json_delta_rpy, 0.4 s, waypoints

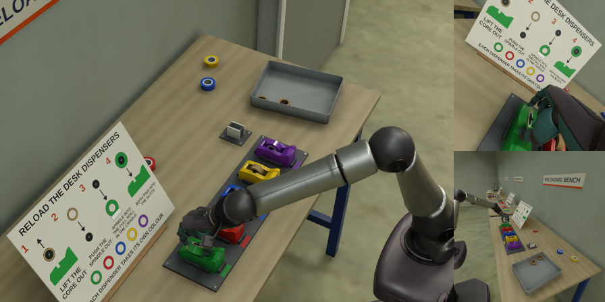R 560 347 73, 1 3 -100, 100 -1 1, 28, tips 13 16 125, 15 74 125, 7 45 63, -10 43 56, -22 42 50. Base. Camera -3 1179 1440, 35 -61 -72, -87 -50 0

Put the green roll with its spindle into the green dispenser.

{"arm": {"position": {"x": -0.7, "y": -2.7, "z": 2.0}, "rotation": {"roll": 11.3, "pitch": -0.1, "yaw": -0.6}, "grip": 0.14, "thumb": {"thumb_x": 1.9, "thumb_y": 13.0, "thumb_z": -2.0}, "index": {"index_x": 1.3, "index_y": -12.7, "index_z": -2.1}, "middle": {"middle_x": 0.0, "middle_y": 0.0, "middle_z": -0.1}, "ring": {"ring_x": 0.6, "ring_y": -1.4, "ring_z": 1.0}, "little": {"little_x": 0.9, "little_y": -1.0, "little_z": 0.8}}, "base": {"forward": 0.2, "left": 0.3, "turn_left": 0.0}}
